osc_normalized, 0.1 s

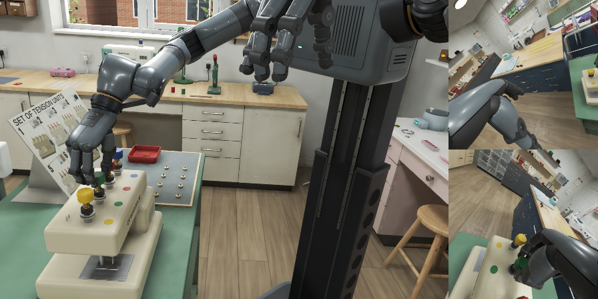R 659 -126 250, 0 0 -100, 89 46 0, 22, tips 17 26 124, 25 65 125, 6 64 125, -13 40 59. L 550 258 541, 0 0 -100, -100 0 0, 96, tips 17 13 122, 29 -106 123, 6 -107 125, -18 -107 121. Camera 858 514 597, -59 -70 -40, -78 62 6

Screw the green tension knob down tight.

[0.001, 0.003, -0.001, 0.000, 0.004, -0.327, 0.86, 0.000, 0.000, 0.000, 0.000, 0.000, 0.000, 0.000, 0.000, 0.000, 0.000, 0.000, 0.000, 0.000, 0.000, 0.000, 0.000, 0.000, 0.000, -1.00, 0.000, 0.000, 0.000, 0.000, 0.000, 0.000, 0.000, 0.000, 0.000, 0.000, 0.000, 0.000]
